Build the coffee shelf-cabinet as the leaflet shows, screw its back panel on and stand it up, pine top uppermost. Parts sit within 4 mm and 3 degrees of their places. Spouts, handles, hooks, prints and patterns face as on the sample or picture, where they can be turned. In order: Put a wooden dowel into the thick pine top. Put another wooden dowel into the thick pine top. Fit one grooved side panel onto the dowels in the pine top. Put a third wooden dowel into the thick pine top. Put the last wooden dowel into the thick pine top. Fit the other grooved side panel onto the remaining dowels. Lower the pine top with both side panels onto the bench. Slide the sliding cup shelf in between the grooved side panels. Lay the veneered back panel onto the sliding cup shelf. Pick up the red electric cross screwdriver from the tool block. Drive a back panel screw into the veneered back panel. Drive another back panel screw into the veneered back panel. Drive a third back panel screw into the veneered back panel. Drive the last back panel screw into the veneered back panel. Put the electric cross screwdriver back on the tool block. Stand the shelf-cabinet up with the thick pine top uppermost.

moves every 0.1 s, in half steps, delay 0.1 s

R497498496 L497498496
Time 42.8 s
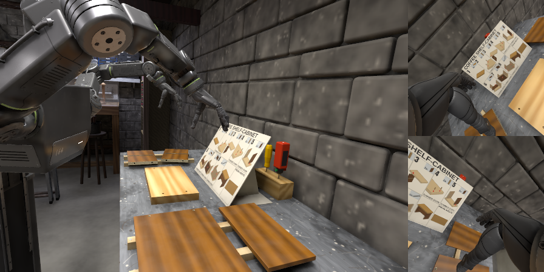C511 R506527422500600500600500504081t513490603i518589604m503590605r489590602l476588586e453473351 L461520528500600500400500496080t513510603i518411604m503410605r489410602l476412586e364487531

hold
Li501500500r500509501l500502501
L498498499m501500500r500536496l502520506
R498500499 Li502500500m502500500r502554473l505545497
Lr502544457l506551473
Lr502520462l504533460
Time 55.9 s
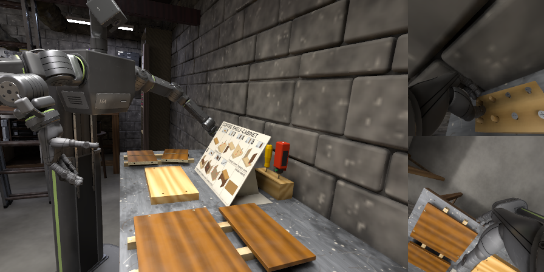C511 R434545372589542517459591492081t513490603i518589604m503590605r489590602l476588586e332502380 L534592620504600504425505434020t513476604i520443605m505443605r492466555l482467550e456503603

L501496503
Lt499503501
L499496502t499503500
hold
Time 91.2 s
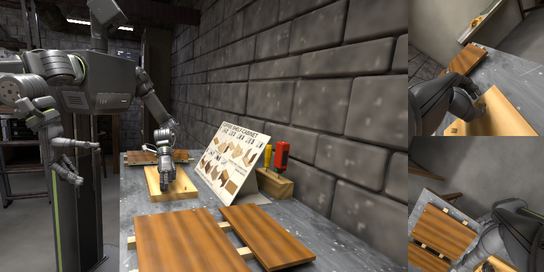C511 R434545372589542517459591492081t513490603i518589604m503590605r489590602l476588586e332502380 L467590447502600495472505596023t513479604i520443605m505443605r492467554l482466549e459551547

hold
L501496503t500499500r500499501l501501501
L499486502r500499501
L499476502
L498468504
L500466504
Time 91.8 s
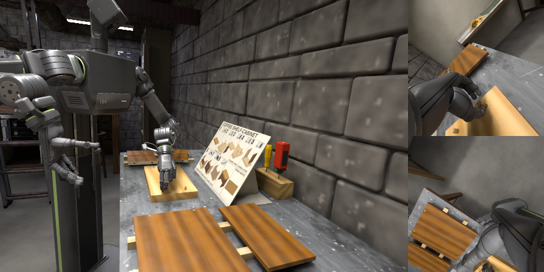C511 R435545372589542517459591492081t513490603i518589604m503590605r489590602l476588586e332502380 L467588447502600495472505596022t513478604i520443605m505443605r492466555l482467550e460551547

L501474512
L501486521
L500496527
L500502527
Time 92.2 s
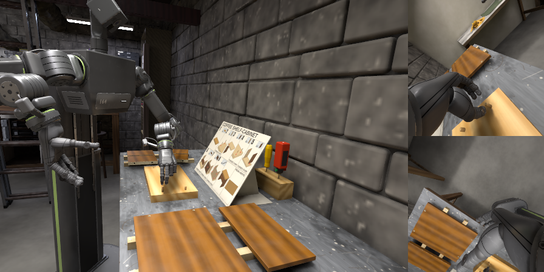C511 R435545372589542517459591492081t513490603i518589604m503590605r489590602l476588586e332502380 L468584449502600495472505596022t513478604i520443605m505443605r492466555l482467550e461550548

L499504520
hold
L500500504
hold
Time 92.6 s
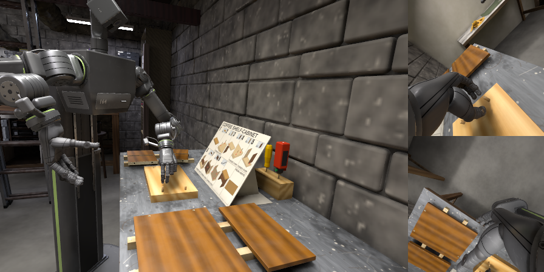C511 R434545372589542517459591492081t513490603i518589604m503590605r489590602l476588586e332502380 L467584452502600495472505596022t513478604i520443605m505443605r492466555l482467550e461550551

hold
L499502506
L498506508
L498508508
L499510506
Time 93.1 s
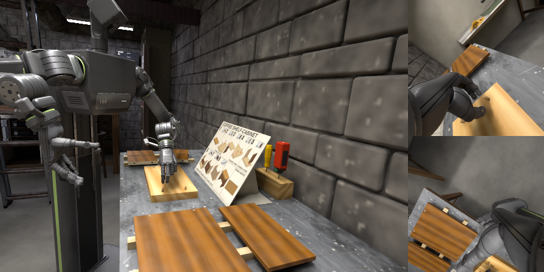C511 R435545372589542517459591492081t513490603i518589604m503590605r489590602l476588586e332502380 L468585452502600495472505596022t513478604i520443605m505443605r492466555l482467550e461550552

L500512504
L498514504
L499514502
L497514501
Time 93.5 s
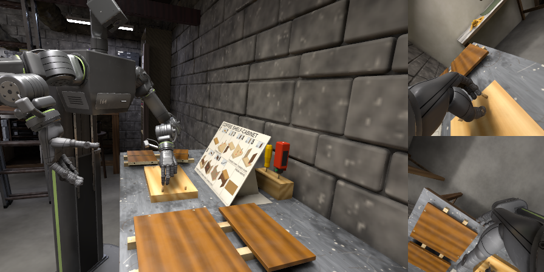C511 R434545372589542517459591492081t513490603i518589604m503590605r489590602l476588586e332502380 L468587453502600495472505596022t513478604i520443605m505443605r492466555l482467550e460550552

L499516502
L498520504
L498522504i501499501
L498522504
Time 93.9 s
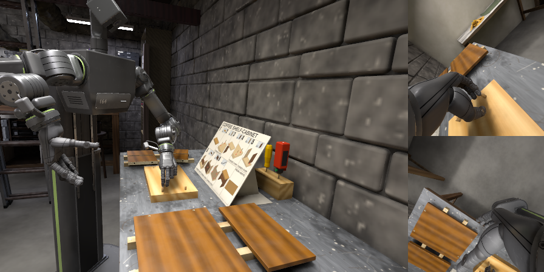C511 R434545372589542517459591492081t513490603i518589604m503590605r489590602l476588586e332502380 L468589453502600494472506596021t513478604i520444604m505443605r492466555l482467550e459550552

L498520504i501498502
L497520505
hold
Li501496502
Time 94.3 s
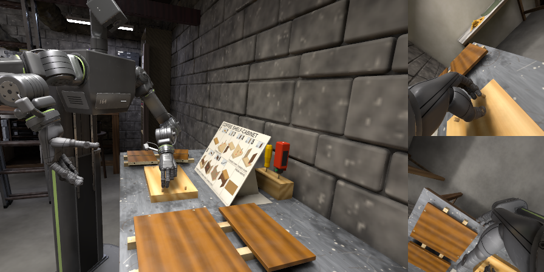C511 R434545373589542517459591492081t513490603i518589604m503590605r489590602l476588586e332502380 L468589452502600493472507596021t513478604i520446604m505443605r492466555l482467550e459551552

hold
Li501496502
Li501495502
L497516505
L497500505
L498478504i501494502
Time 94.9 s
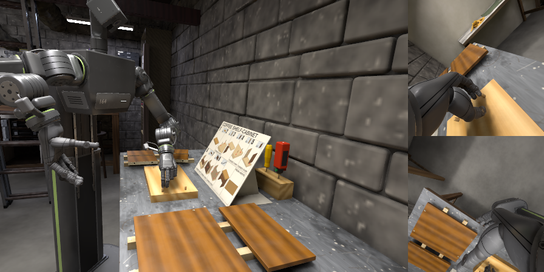C511 R434545373589542517459591492081t513490603i518589604m503590605r489590602l476588586e332502380 L468589453502600493472507596021t513478604i519445605m505443605r492466555l482467550e459551553

L499450502
L500426500i501499500
L498424504i500503498
L498436504500500500500e524482492
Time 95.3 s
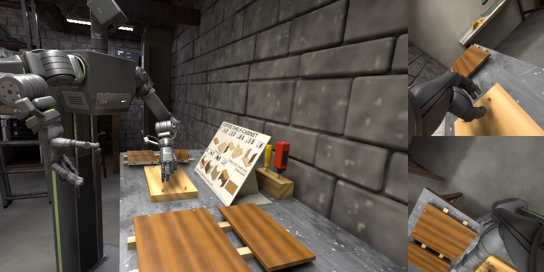C511 R435546372589542517459591492081t513490603i518589604m503590605r489590602l476588586e332502380 L468581453502600495472505596023t513478604i521440607m505443605r492466555l482467550e461550552

L498460504i499502499
hold
hold
hold
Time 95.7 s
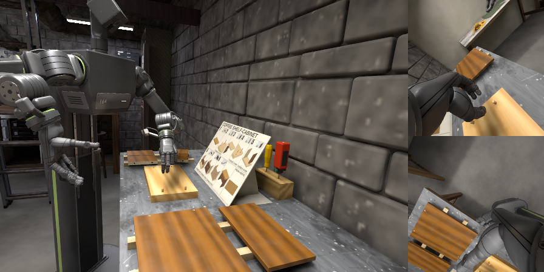C511 R435545372589542517459591492081t513490603i518589604m503590605r489590602l476588586e332502380 L468575453502600495472505596022t513478604i520443605m505443605r492466555l482467550e464547551

hold
Lt500504501i500496501m500498501r500500501
Lt500513502i500486502m500490502r500502510l501502505
Lt500524501i499475500m499479502r498490535l500500522
Lt500527499i498474498m498474500r497461545l497480538
Lt500521497i498484497r497447534l492451533
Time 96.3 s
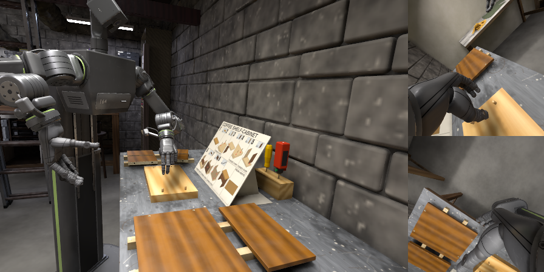C511 R434545372589542517459591492081t513490603i518589604m503590605r489590602l476588586e332502380 L467575453502600495472505596046t513490606i520429607m505433607r492468569l483470557e464547551

Li499492498m499487498r499458513l494447513
Lr501480500l496465497
Lr501489498l501489495
Ll500494497
